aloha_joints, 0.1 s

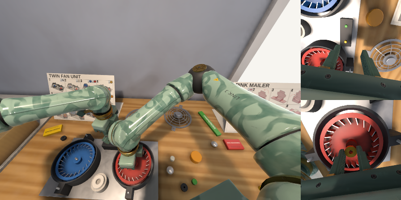R joints 95 12 -112 117 102 -84 63, 322 -13 893, 0 1 -100, 93 -38 0, 27. L joints 95 19 -101 96 116 -94 -17, 459 49 941, 0 0 -100, 85 -53 0, 48. Torso joints 342. Base. Camera 143 -28 1384, 70 -25 -67, -34 -94 0
[1.665, 0.334, -1.768, 1.669, 2.020, -1.639, -0.291, 0.44, 1.653, 0.215, -1.950, 2.034, 1.782, -1.466, 1.102, 0.24, 0.342, 0.000, 0.000, 0.000]

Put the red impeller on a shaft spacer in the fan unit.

[1.665, 0.334, -1.768, 1.669, 2.020, -1.639, -0.291, 0.44, 1.644, 0.219, -1.956, 2.032, 1.769, -1.463, 1.099, 0.15, 0.342, 0.000, 0.000, 0.000]
